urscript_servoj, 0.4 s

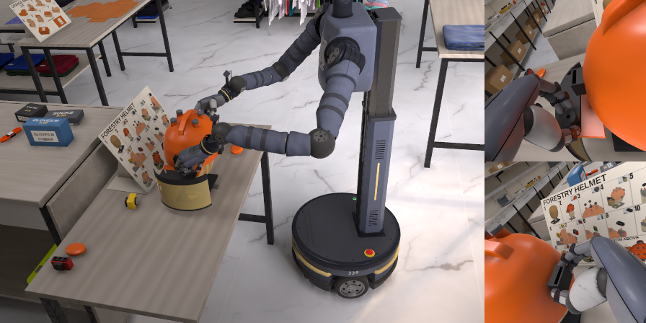R joints 38 13 -53 93 11 -40 102, 609 109 225, 21 88 -42, 97 -24 0, 29, tips 16 24 124, 25 69 125, 9 69 125, -10 43 56, -22 42 51. L joints 36 59 -31 87 60 -51 24, 630 408 199, 16 -21 -96, -98 -12 -14, 28, tips 17 -25 124, 24 -70 126, 5 -68 125, -10 -40 63, -21 -40 57. Torso joints 736. Base. Camera 340 1726 1163, 6 -81 -58, -100 -2 -9
servoj([0.6578, 0.2256, -0.9170, 1.6190, 0.1938, -0.6914, 1.7806]) # right
rq_move(177) # right
set_thumb([0.016, 0.024, 0.124]) # right
set_index([0.025, 0.069, 0.125]) # right
set_middle([0.009, 0.069, 0.125]) # right
set_ring([-0.010, 0.043, 0.056]) # right
set_little([-0.022, 0.042, 0.051]) # right
servoj([0.6230, 1.0226, -0.5369, 1.5136, 1.0422, -0.8851, 0.4271]) # left
rq_move(179) # left
set_thumb([0.017, -0.025, 0.124]) # left
set_index([0.024, -0.070, 0.126]) # left
set_middle([0.005, -0.068, 0.125]) # left
set_ring([-0.010, -0.040, 0.063]) # left
set_little([-0.021, -0.040, 0.057]) # left
set_torso([0.736])
set_base([0.000, 0.000, 0.0000])

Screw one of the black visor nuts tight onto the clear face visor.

rq_move(217) # right
set_thumb([0.021, 0.069, 0.103]) # right
set_index([0.021, 0.044, 0.116]) # right
set_middle([0.006, 0.047, 0.115]) # right
set_ring([-0.011, 0.043, 0.056]) # right
servoj([0.5990, 0.9995, -0.5172, 1.5736, 0.8489, -0.9465, 0.6647]) # left
rq_move(172) # left
set_thumb([0.016, -0.024, 0.124]) # left
set_middle([0.006, -0.069, 0.125]) # left
set_ring([-0.010, -0.040, 0.065]) # left
set_little([-0.021, -0.040, 0.058]) # left
set_base([0.000, 0.000, -0.0001])
